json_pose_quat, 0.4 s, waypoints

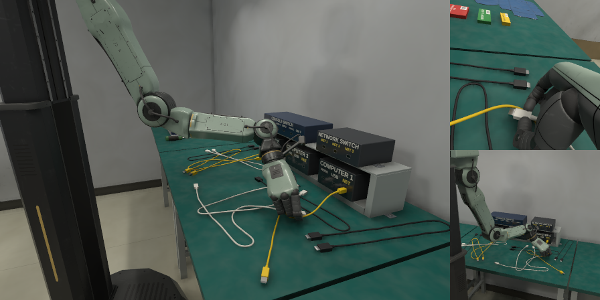R 638 -223 815, 35 -7 -93, -23 -97 -1, 2, tips 22 41 128, 24 71 130, 8 54 76, -13 52 67. Base. Camera 392 -838 1211, 6 95 -30, 100 -7 -2
{"arm": {"position": [0.638, -0.223, 0.815], "rotation": [0.014, 0.976, -0.114, 0.182], "gripper": 0.002, "thumb": [0.022, 0.041, 0.128], "index": [0.024, 0.071, 0.130], "middle": [0.008, 0.054, 0.076], "ring": [-0.013, 0.052, 0.067]}, "base": [0.000, 0.000, 0.000]}

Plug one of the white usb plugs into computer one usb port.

{"arm": {"position": [0.640, -0.208, 0.821], "rotation": [0.015, 0.976, -0.117, 0.184], "gripper": 0.000, "thumb": [0.024, 0.050, 0.124], "index": [0.026, 0.062, 0.126], "middle": [0.008, 0.055, 0.076]}}
